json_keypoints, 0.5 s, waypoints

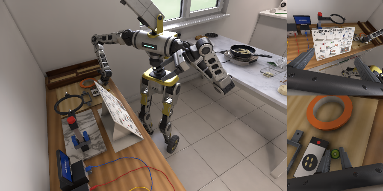R 250 -454 36, 7 -60 -80, -99 -12 0, 24. L 328 237 446, 40 -70 -59, -84 -54 8, 110. Base. Camera 910 570 849, -60 -48 -64, -59 80 -5
{"right": {"points": [242.2, -382.2, 131.8, 272.4, -451.2, 35.9, 228.5, -456.4, 35.9]}, "left": {"points": [279.6, 320.5, 516.8, 273.2, 201.3, 450.5, 382.0, 271.9, 440.7]}, "base": [0.0, 0.0, 0.000]}

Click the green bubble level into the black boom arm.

{"right": {"points": [251.8, -376.9, 209.4, 272.2, -446.7, 113.4, 252.4, -449.6, 113.4]}}
